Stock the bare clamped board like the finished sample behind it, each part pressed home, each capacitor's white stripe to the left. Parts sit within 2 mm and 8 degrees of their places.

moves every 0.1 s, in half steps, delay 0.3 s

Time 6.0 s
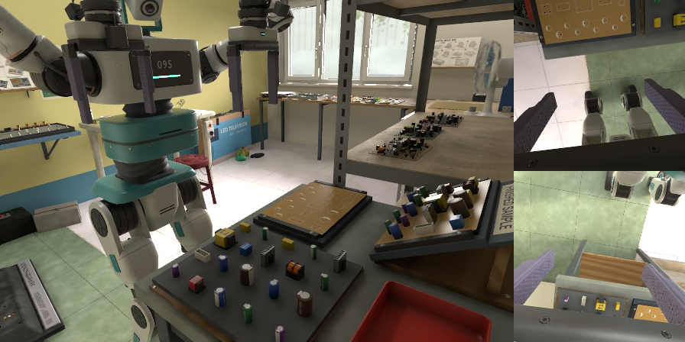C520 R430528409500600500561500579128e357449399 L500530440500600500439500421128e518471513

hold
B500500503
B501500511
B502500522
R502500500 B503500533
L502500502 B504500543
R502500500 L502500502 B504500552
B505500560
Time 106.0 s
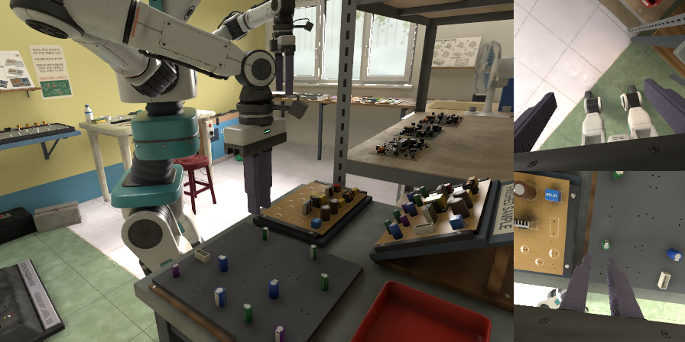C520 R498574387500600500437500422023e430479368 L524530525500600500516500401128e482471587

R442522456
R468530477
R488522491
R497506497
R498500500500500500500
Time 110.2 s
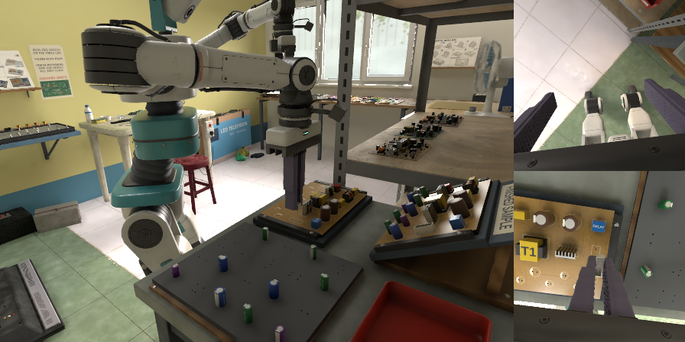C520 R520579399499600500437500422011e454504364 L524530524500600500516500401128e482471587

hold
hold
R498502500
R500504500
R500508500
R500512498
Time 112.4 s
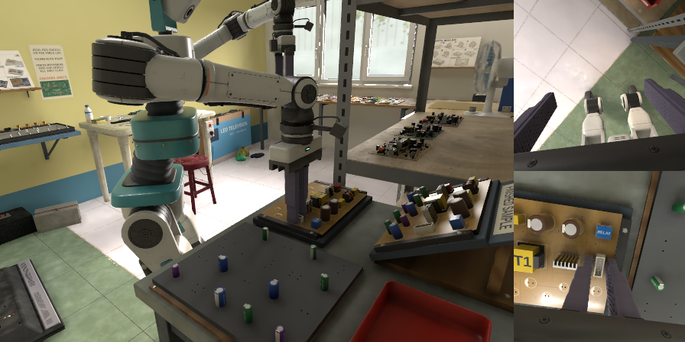C520 R520585399500600500437500422019e455505364 L524530525500600500516500401128e482471587

R498480500
R498458500500500500504
R501448494
R503450484500498500500
R505468452500492500500
R506490419500488502500
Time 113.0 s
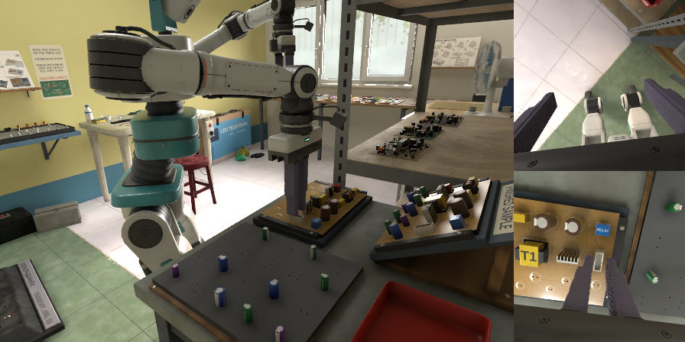C520 R520578399500600500437500422019e454503363 L524530525500600500516500401128e482471587

R509500397500486502500
R511502388500484500500
R510502383500482500500
R510500383498482500500
R509504387498484500500
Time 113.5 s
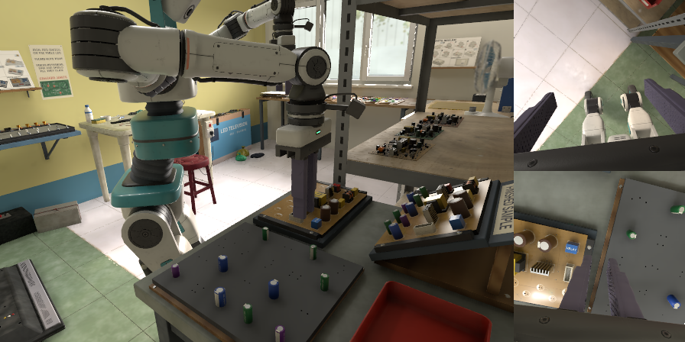C520 R522573380500600500445500417023e450497363 L524530524500600500516500401128e482471587

R508512399498486500500
R507524430498490500500
R504530462498494500500
R501522486
hold
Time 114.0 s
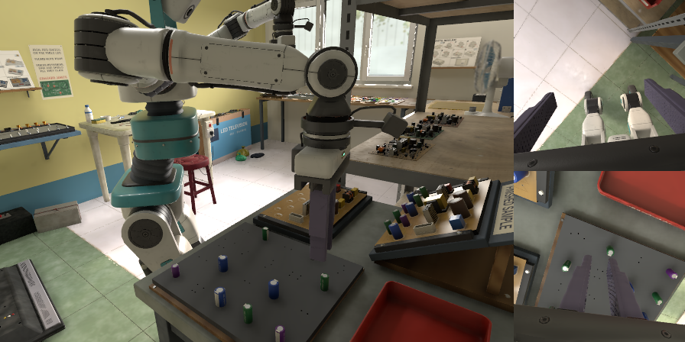C520 R525576349500600501458501409023e452499363 L524530524500600500516500401128e482471587

hold
hold
R502520498
R502540498
R502540500
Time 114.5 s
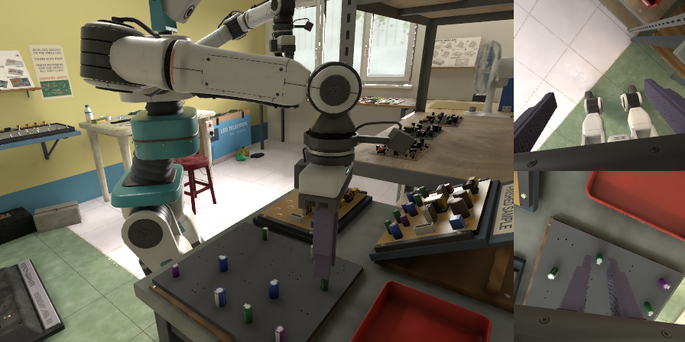C520 R525579347500600500459500409023e452500363 L524530525500600500516500401128e482471587

R500526500
R500512500
hold
hold
R500500500500500500477
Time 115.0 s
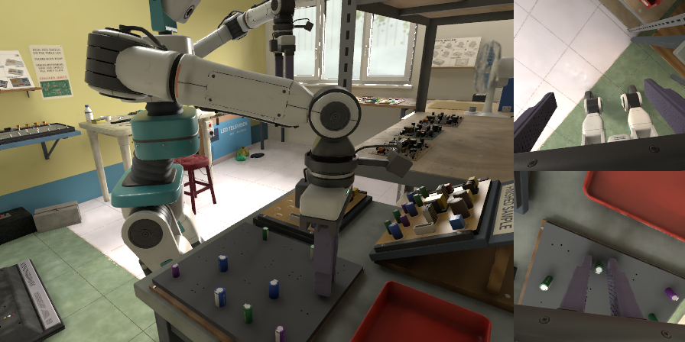C520 R525587347500600500459500409023e454503363 L524530525500600500516500401128e482471587

hold
hold
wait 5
R500478500
R500456502
R501438513500504500500
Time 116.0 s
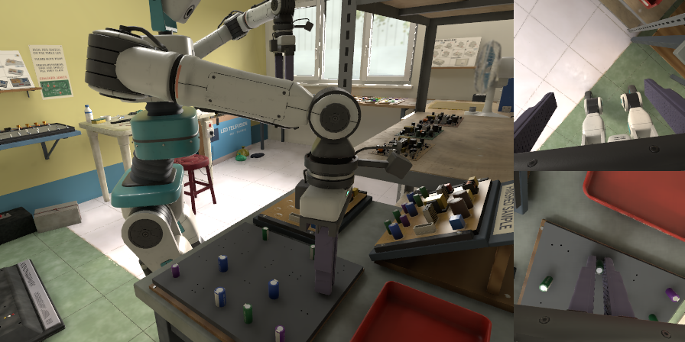C520 R525587347500600500459500409011e454503363 L524530525500600500516500401128e482471587

R505436532500514500500
R513458569500532500500
R520486605502548500500
R524500624502556500500
R526502633502560500500
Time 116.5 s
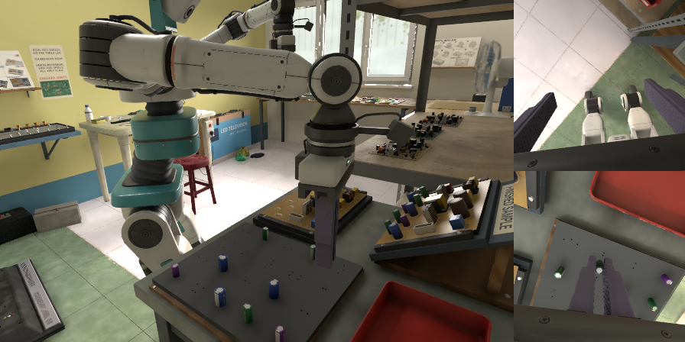C520 R526573352500600499451500413011e452499363 L524530524500600500516500401128e482471587

R525502637502562500500
R525500635500564500500
R525500635500564500500e575578533
R525502635502564500500
R525500635502564500500e583552551
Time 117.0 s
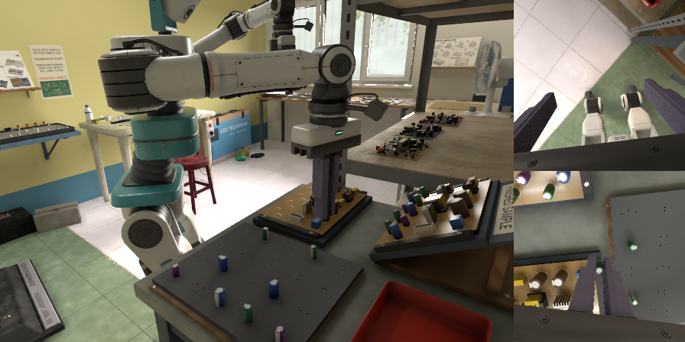C520 R532573384500600500416500445011e459510365 L524530525500600500516500401128e482471587

R523502636500564500500e584522554
R523500634500562500500e583506558
R525502628502560500500e578502563
R520516605502550500500e559506556
R512532574500536498500
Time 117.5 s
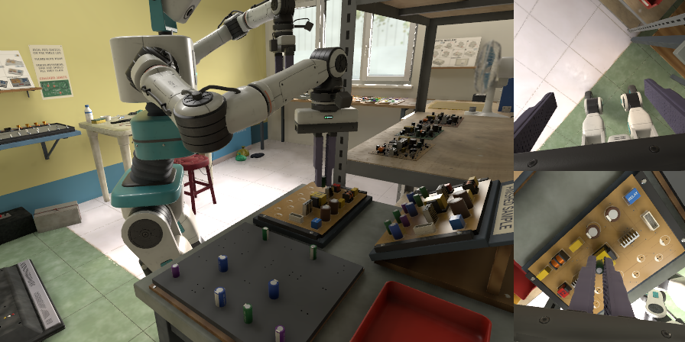C520 R538573421500600499400500502011e481526377 L524530524500600500516500401128e482471587

R505544540502520498500
R501544513
R502528500
hold
hold
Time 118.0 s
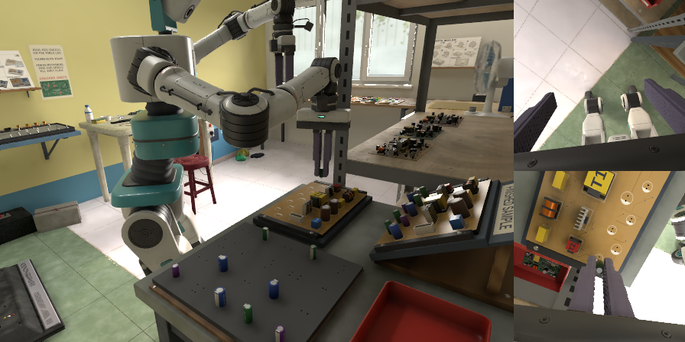C520 R543580446500600500409500541011e495530390 L524530525500600500516500401128e482471587

hold
R498502498
R498504498
R500508500
R500512500
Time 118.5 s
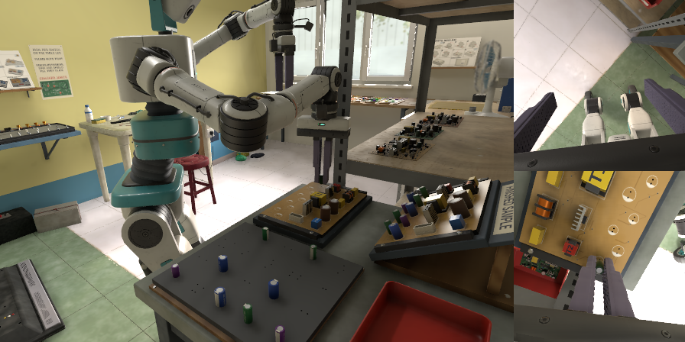C520 R543583446500600500409500541011e494531390 L524530525500600500516500401128e482471587

R500516500
R500520500
R498518500
hold
R500508500
